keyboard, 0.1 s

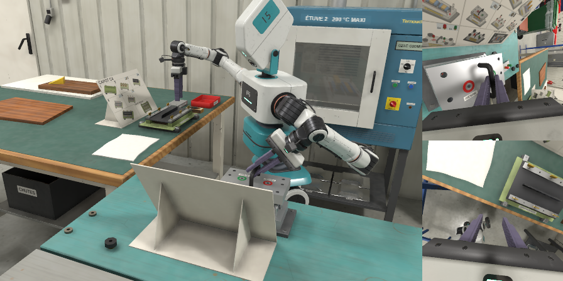R -164 499 1881, 0 100 1, 14 -1 99, 57. L 147 547 1107, -66 69 28, -64 -72 26, 14. Base. Camera 1622, 1 37 93, 100 -1 0

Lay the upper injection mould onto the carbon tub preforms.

L> f3 x14
